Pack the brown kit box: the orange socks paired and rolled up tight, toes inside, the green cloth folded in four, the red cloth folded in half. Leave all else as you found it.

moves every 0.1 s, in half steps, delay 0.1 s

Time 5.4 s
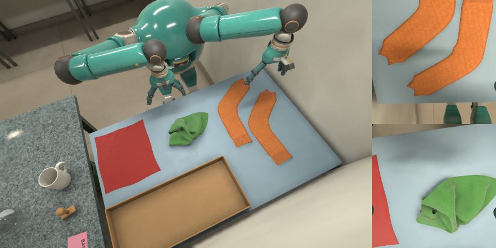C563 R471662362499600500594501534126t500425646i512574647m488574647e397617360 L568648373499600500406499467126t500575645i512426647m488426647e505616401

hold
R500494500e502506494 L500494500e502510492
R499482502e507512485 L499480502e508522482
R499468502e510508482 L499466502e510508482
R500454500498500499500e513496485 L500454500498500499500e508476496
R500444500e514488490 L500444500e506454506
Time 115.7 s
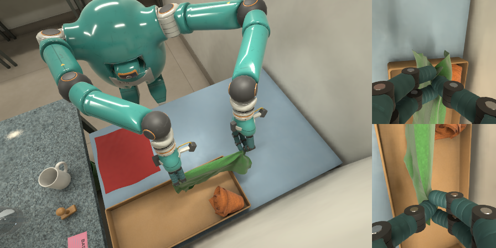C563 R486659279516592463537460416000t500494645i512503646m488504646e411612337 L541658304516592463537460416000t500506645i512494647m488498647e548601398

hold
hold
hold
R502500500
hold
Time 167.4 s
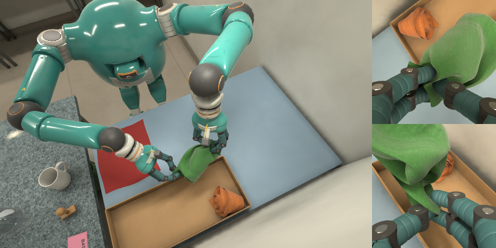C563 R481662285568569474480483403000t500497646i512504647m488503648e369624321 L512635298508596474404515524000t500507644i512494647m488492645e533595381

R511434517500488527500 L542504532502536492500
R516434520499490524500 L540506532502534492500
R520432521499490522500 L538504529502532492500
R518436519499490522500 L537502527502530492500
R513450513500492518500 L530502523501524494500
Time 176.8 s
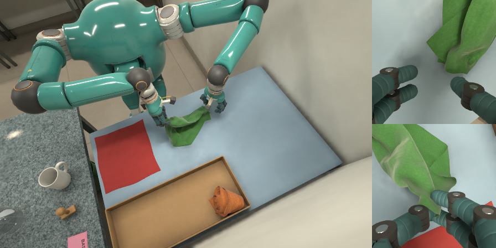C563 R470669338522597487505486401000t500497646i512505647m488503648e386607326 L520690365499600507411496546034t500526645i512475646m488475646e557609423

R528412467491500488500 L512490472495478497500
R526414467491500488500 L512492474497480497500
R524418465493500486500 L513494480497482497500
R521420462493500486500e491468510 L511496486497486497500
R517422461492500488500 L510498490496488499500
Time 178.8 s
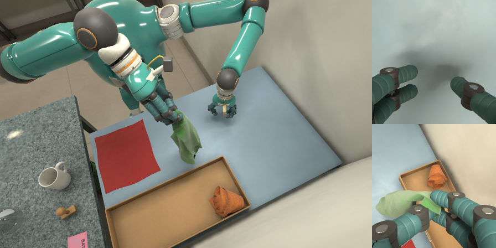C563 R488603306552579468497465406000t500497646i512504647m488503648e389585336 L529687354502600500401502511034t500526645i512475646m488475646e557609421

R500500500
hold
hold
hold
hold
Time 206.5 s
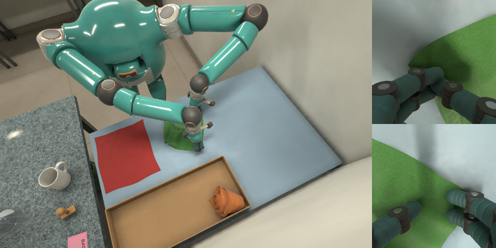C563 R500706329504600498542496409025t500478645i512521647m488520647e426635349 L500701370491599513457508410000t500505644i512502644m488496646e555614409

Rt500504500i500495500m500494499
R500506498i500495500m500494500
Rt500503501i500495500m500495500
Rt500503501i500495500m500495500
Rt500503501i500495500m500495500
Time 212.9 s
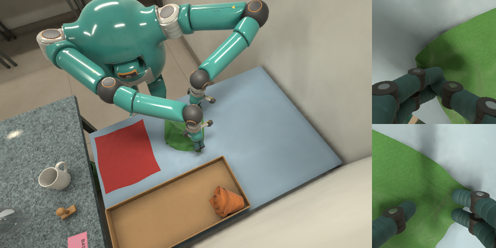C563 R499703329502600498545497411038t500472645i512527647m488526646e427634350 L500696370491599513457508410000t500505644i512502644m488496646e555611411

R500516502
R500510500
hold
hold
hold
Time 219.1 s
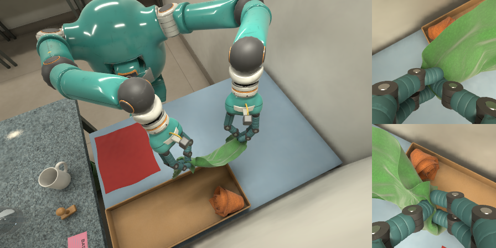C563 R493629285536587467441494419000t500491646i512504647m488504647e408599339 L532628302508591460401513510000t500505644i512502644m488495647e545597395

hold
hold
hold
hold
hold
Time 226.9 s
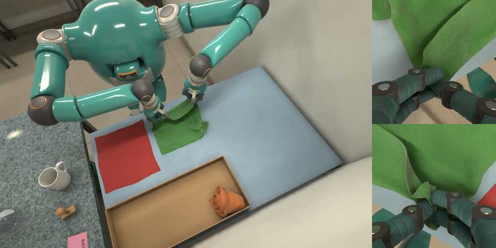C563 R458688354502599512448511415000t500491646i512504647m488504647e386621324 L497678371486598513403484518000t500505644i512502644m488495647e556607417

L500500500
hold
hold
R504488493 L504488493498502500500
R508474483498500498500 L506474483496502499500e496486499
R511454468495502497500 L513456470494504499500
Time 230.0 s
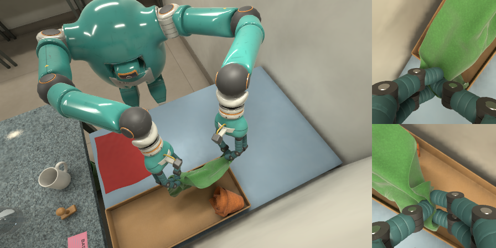C563 R484647276530588463448482417000t500491646i512504647m488504647e401607332 L524637291506590457422531554000t500505644i512502644m488495647e541602387

hold
hold
hold
hold
hold
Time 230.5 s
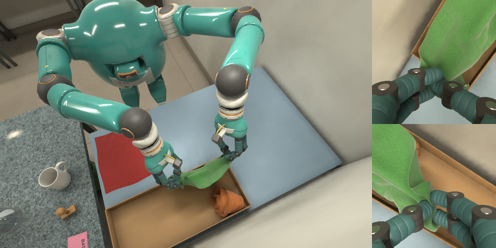C563 R484647276530588463448482417000t500491646i512504647m488504647e401607332 L524638291506590456422531554000t500505644i512502644m488495647e542602387

R492498498 L492498498
R482496496 L482496496502500500500
R471494493502500500500 L470494495
R464494496504500501500 L462496496504500501500
R463504510508500502500 L462506512507498504500
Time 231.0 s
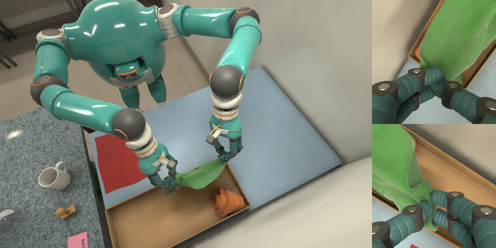C563 R480646275529588463448483417000t500491646i512504647m488504647e397607330 L519637291506590458422530555000t500505644i512502644m488495647e540601385

R468516525511500505500 L467516529509498506500e501492504
R475526539513500507500 L474526543511498507500
R479532549515500507500 L476532552513496507500
R480538553517500508500 L479538557515496507500
R482534553515500505500 L481534557515496507500
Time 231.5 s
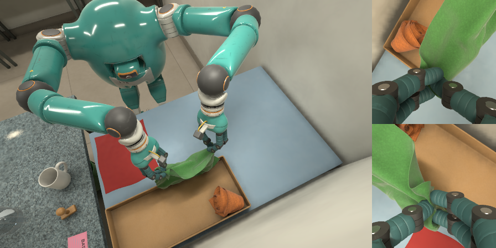C563 R472653285525593473448489415000t500491646i512504647m488504647e388608327 L511643301502594467419521555000t500505644i512502644m488495647e541601387

R487534557515500505500e485504495 L484534560515494507500
R493536558515500507500 L490536561513494507500
R496536561515498507500 L496536561513494507500
R498536561515498505500 L498536561513492507500
R497534559513500505500 L496534561513492507500
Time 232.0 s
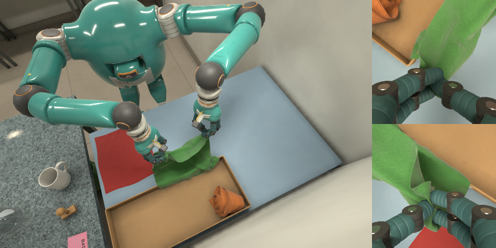C563 R469662301519597486449498414000t500491646i512504647m488504647e385610325 L508653318497598479415508552000t500505644i512502644m488495647e547603394

R497534557513500505500 L495532556513494507500
R498526545511500505500 L496526544511496507500
R499516531507500504500 L500518529507496504500
R499510514 L499508514
R499504504 L499502504
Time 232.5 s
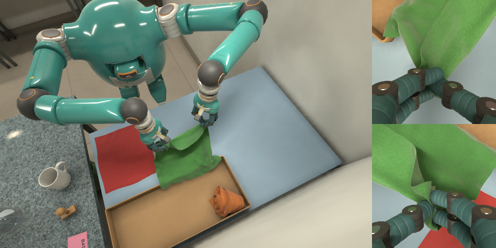C563 R468669313515599495449504414000t500492646i512504647m488504647e385613324 L507660330493599487412500548000t500505644i512502644m488495647e551605401

hold
hold
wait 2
R509500506 L511500507
R521498515 L523498515
R537496525 L537498527502500502500
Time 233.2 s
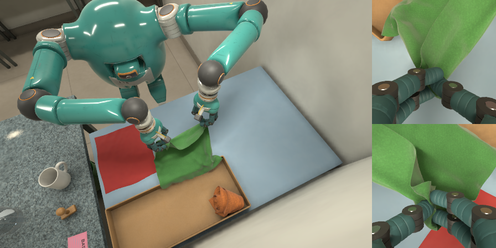C563 R469669314515599496449504414000t500492646i512504647m488504647e385614324 L508660331493599487412500548000t500505644i512502644m488495647e551605402

R548496531502500500500 L550498534
R552496534 L557498538
R549498536502500500500 L554498541502500500500
R534508539503500503500 L537506543504498501500
R517518543503500503500 L521518544506498501500
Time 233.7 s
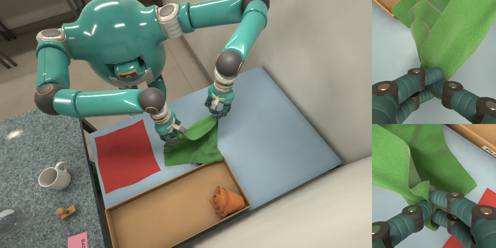C563 R481669322515599497449505414000t500492646i512504647m488504647e397613329 L521660340492599488412498548000t500505644i512502644m488495647e555605416

R498530547505502503500 L500532547510498502500
R481540549507500504500 L483540549512496503500
R472544549507500504500 L472542549512496503500
R469542546507500506500 L471542547509496504500
R464540539507496506500 L466538540509496504500
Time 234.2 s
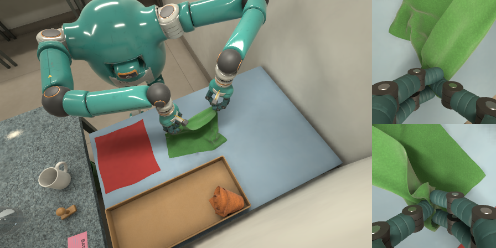C563 R479677335511599502449508415000t500492646i512504647m488504647e398617328 L520668353490599496411493545000t500505644i512502644m488495647e556606424

R461536534505494503500 L461534534510494502500
R456532529505494503500 L456532529510494502500
R455530527505494503500e472508489 L455532527510494502500e498500483
R457530525503494503500 L455530525508494502500
R459528526503494503500 L458526523508494502500
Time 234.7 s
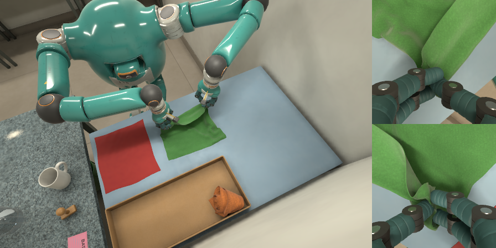C563 R468687345508599507452510413000t500492646i512504647m488504647e391621325 L509678363487599505409486539000t500505644i512502644m488495647e556608423

R467522521503494503500 L467522519508494502500
R477514511503496503500 L479514512
R490508506 L490508506
L497502503
R500500502
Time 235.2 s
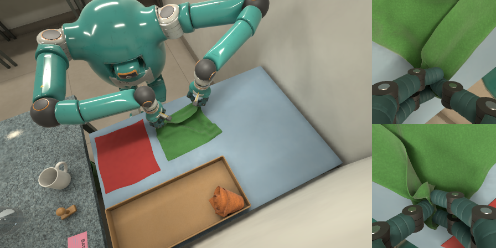C563 R461692349505599510456511411000t500492646i512504647m488504647e386624324 L501683367486599509408484535000t500505644i512502644m488495647e556609419

hold
hold
R506500493496498499500 L506500493497498497500
R510498484492496498500 L512502484489494493500
R515498477486496497500 L518504473482490490500
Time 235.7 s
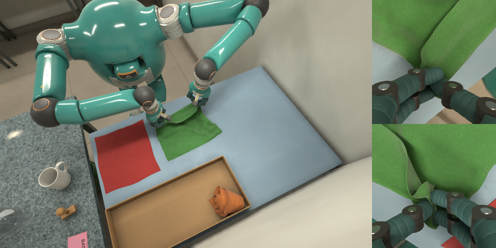C563 R461692349505599509456511411000t500492646i512504647m488504647e386624324 L502683367487599508407485535000t500505644i512502644m488495647e556609419

R521500472482494496500 L524506466478488487500
R521502470482496496500 L527510463479490485500
R519506469481498494500 L527514463481492485500
R516508473481498494500 L528518465484494488500
R516508475480500496500 L528522465486494489500
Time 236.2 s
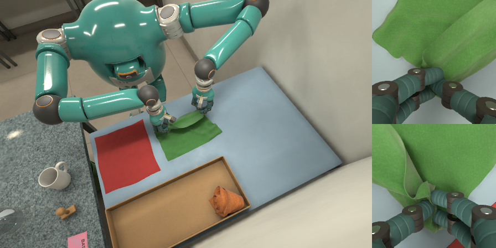C563 R466692341509599494460498408000t500492646i512504647m488504647e389622325 L508685358499599489404502527000t500505644i512502644m488495647e557609419

R515512477482500496500 L524524466486494491500
R515514479485500495500 L521524472485496493500
R513516480487500493500 L518526475487498493500
R510518482489500495500 L515528479489500493500
R510518484491500496500 L513530478489500493500e499506487
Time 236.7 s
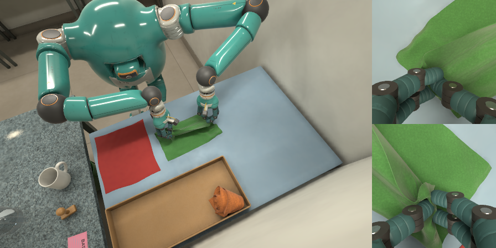C563 R470696335514597479460487409000t500492646i512504647m488504647e392622326 L515692349507597477403513522000t500505644i512502644m488495647e557612417

R509518486491500496500 L515528481491500496500
R505514487493500496500 L509520486493500496500
R504508491495500497500 L506514491495500497500
L503508495
R500502500
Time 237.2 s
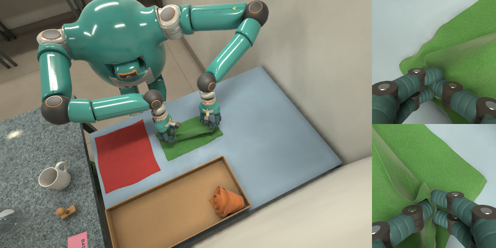C563 R472700331517594472459481411000t500492646i512504647m488504647e393624326 L518698344511595470404518521000t500505644i512502644m488495647e557614415

hold
hold
R504494491495500497500 L506494493493500496500
R509488479487502493500 L510490484487500493500
R511490468485502493500 L512494474483500492500
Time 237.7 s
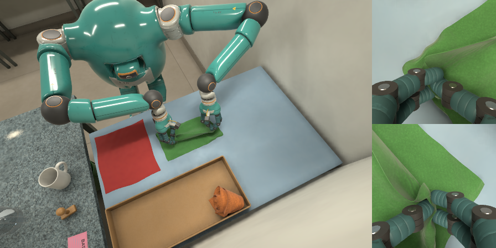C563 R473699329519593469459479411000t500492646i512504647m488504647e393624326 L519698343513593466404521520000t500505644i512502644m488495647e557615415

R513498462485500493500 L513500468483502492500
R511506470489500495500 L512508476489500495500
R507514487495500497500 L507514489495500497500
R502520502 L502518502
R497522512 L496518509500500500500
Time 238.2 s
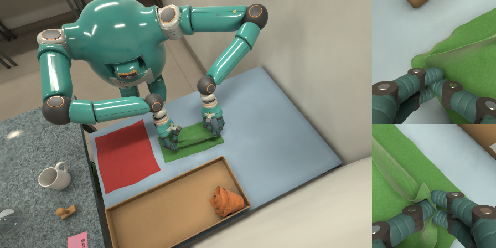C563 R476700322524589461457473414000t500492646i512504647m488504647e393625326 L522699337518589457406528518000t500505644i512502644m488495647e557616414

R495518515 L495516513
R495514513502500502500 L495514511
R498508508
hold
L500500500502500500500
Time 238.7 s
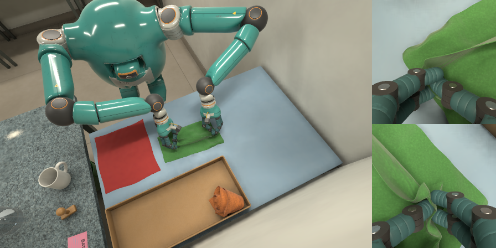C563 R475704325523589461457473414000t500492646i512504647m488504647e394627326 L521703340517589457406527518000t500505644i512502644m488495647e557618414

hold
hold
R500500498m500487494 L502500500
R498500498t500510494i500494495m500495496 L504500499t500494496i500499499m500505496
R497500495502500500500t500494499i500510499m500511500 L505500497502500502500t500510500i500485502m500490499
R497500493t500483500i500519500m500519500 L505502495t500521501i500476502m500480500
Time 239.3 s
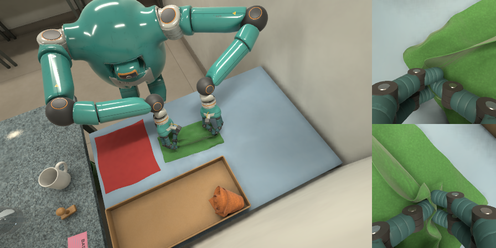C563 R475704325523589461457473414000t500492645i512504647m488504647e394627326 L521703340517589458406527519000t500505644i512501644m488495647e557618414

R498500491504500501500t500479501i500523501m500523501 L507500495502500500500t500522502m500479501
R497502493t500485501i500516501m500516501 L507500497504500501500i500483502m500485501
R497500493502500502500t500494500m500507500 L505500495m500494500
R497500493502500502500i500502500m500502500 L505502495502500500500i500496500
R498502491504500501500 L505502495503500503500
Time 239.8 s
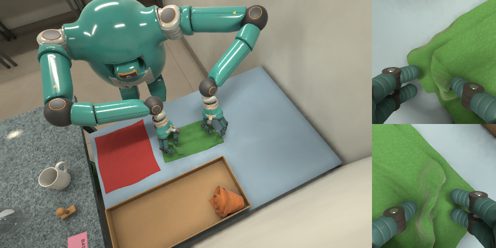C563 R474704323522590463457475413036t500473645i512526647m488526647e393627326 L523703338516590460405525519035t500527645i512475647m488474647e557618414

R498502491504500501500 L507500495
R498502491 L507500495502500500500
R498502491502500502500 L507500495504500501500
R498502489503500503500 L506500493
R499500485504500501500 L509500490503500503500
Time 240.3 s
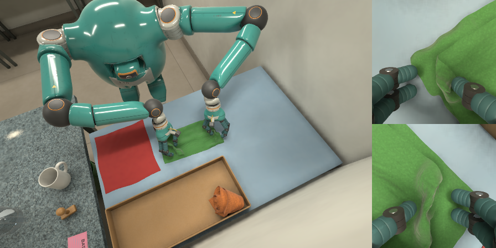C563 R474704321521592466458477412037t500473645i512526647m488526647e392627325 L525703337515592463405523520036t500528645i512474646m488474647e557617413

R500500482504500501500 L512500484505500503500
R501500478505500503500 L515500481506500501500
R501500476505500503500 L515500481506500501500
R501498476505500503500 L515498481505500503500
R501488478505500503500 L512490482507500504500
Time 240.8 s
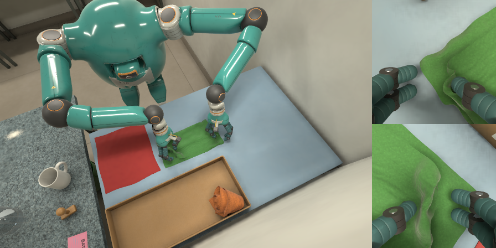C563 R474704316519594470458480411037t500473645i512526647m488526647e391628325 L528703333513593467404520521036t500528645i512474646m488474647e556618411

R502478482507500504500 L512478484507500504500
R501462486511500505500 L509462488509500504500
R502450490513500505500 L506452491513500507500
R501454494509500504500 L503456495511500507500e495480497
R501470496507500504500 L503470497507500504500e497484497
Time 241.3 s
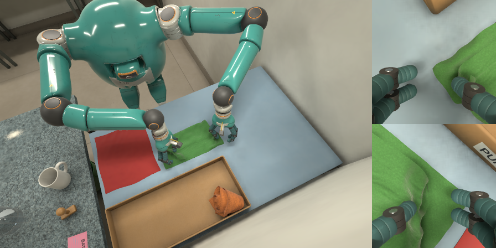C563 R474697312515597479459486410037t500473645i512526647m488526647e392625325 L530696329508596475404514522036t500528645i512474646m488474647e555615409

R500486498 L502484498
hold
R500500500
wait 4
R498500498
hold
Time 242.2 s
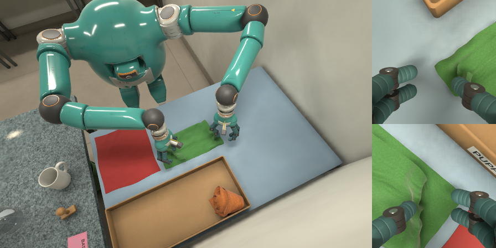C563 R474692311513597482459488410037t500473645i512526647m488526647e393623326 L531691329507597478403512523036t500528645i512474646m488474647e555613408

hold
hold
R498504502502492502500 L493502505502490500500
R494506501503486505500 L485504511504478499500
R490508500505478507500 L474506517508462500500
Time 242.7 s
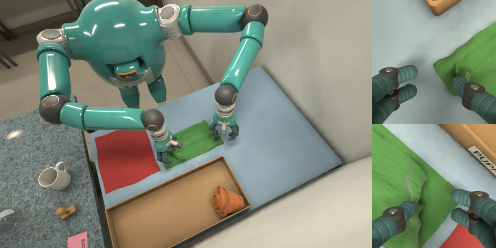C563 R473693311513598483463489408037t500473645i512526647m488526647e392623326 L530692330508598479402511518036t500528645i512474646m488474647e555613408

R486510499504468509500 L466508523510450500500
R486512499506464512500 L462510524512444501500
R486514499506464512500 L461510526512442501500
R485514501506464512500 L461510526512440501500e486502464
R484514498506464512500 L462510524512442501500e485502466
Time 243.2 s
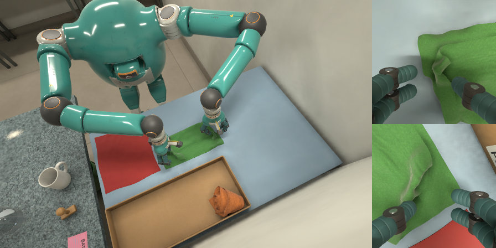C563 R470696311507599491493491401037t500473645i512526647m488526647e392625325 L520694337513599496405512471036t500528645i512474646m488474647e552615400

R485514501506466510500 L464512525510446500500e485504468
R488518499506470510500 L467516521510450500500
R492526500505480507500 L472526514508466500500
R496530499501488504500 L478532507504482501500
R498530500 L485528503500492500500
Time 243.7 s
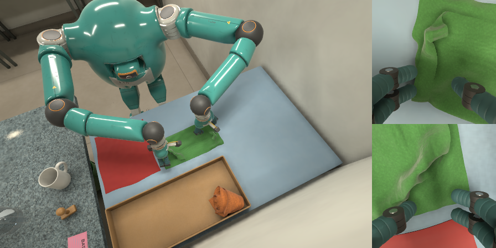C563 R466702311501600496520496402037t500473645i512526647m488526647e393628326 L511699342512599510425516436036t500528645i512474646m488474647e549617392

R500524500 L494522501
R500516500 L498516500
R500508500 L500510500
R498506500
hold
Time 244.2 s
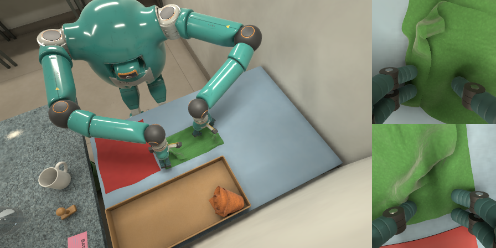C563 R466706311501600496521496402036t500473645i512526647m488526647e394631326 L510704343512599510426516434036t500528645i512474646m488474647e548620390

L500500498
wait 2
Rt500500501 L504500501
L510502502
Rt500499501 L518502504
L523502505502500500500
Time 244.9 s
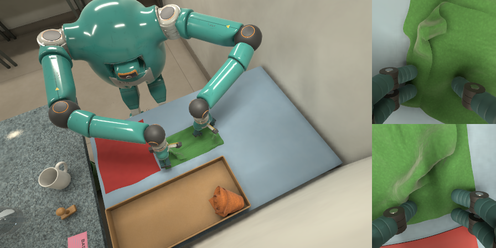C563 R466706311501600497521497402036t500473645i512526647m488526647e394631326 L511704343512599510426516434036t500527645i512474646m488474646e549620391

L525502506
L525500506
L524500510t500499500
L522500513
L521498515
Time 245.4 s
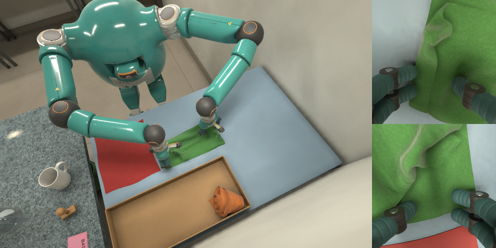C563 R466706311501600497521497402036t500473645i512526647m488526647e394631326 L517704345512599511426516434036t500528645i512474646m488474646e551619395

L519498515
L519500517
L518502519
L518502520
Rt500498501 L516502520
